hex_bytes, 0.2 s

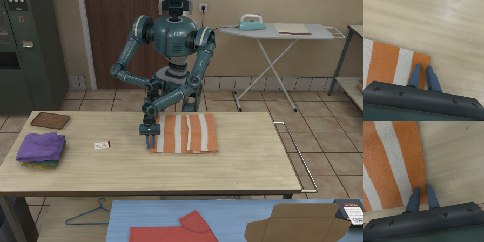R -128 1175 1637, 6 99 -11, -100 6 1, 19. L -130 1172 1356, 5 95 -30, -100 4 -3, 19. Base. Camera 2050, 2 59 81, 100 -3 0

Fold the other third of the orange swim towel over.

7FB7CB80181680A802E638057D480280D8077EBE78800800800
